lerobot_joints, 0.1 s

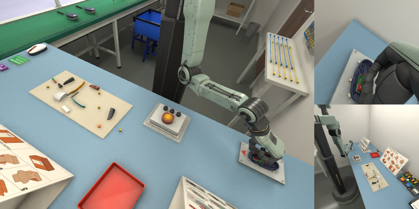R joints -30 7 105 20 -73 -26, 501 348 44, 5 10 -99, 53 84 11, 0, tips 22 46 129, 25 64 131, 8 53 89, -14 48 80. Torso joints 650. Base. Camera 766 -152 621, -64 6 -76, -4 99 11
{"j1.pos": -30.3, "j2.pos": 7.0, "j3.pos": 104.8, "j4.pos": 20.0, "j5.pos": -72.9, "j6.pos": -26.3, "grip.pos": 0, "thumb_x.pos": 22.2, "thumb_y.pos": 46.1, "thumb_z.pos": 129.3, "index_x.pos": 24.9, "index_y.pos": 64.1, "index_z.pos": 131.1, "middle_x.pos": 8.2, "middle_y.pos": 52.6, "middle_z.pos": 89.2, "ring_x.pos": -13.6, "ring_y.pos": 48.4, "ring_z.pos": 79.6, "t1.pos": 650.4, "forward.pos": 0.0, "left.pos": 0.0, "turn_left.pos": 0.0}

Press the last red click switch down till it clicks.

{"j1.pos": -30.3, "j2.pos": 6.7, "j3.pos": 105.0, "j4.pos": 20.1, "j5.pos": -72.6, "j6.pos": -26.3, "grip.pos": 0, "thumb_x.pos": 22.7, "thumb_y.pos": 47.6, "thumb_z.pos": 127.8, "index_x.pos": 25.4, "index_y.pos": 61.2, "index_z.pos": 130.2, "middle_x.pos": 8.1, "middle_y.pos": 52.7, "middle_z.pos": 89.4, "ring_x.pos": -13.6, "ring_y.pos": 48.4, "ring_z.pos": 79.3, "t1.pos": 650.4, "forward.pos": 0.3, "left.pos": 0.0, "turn_left.pos": 0.0}
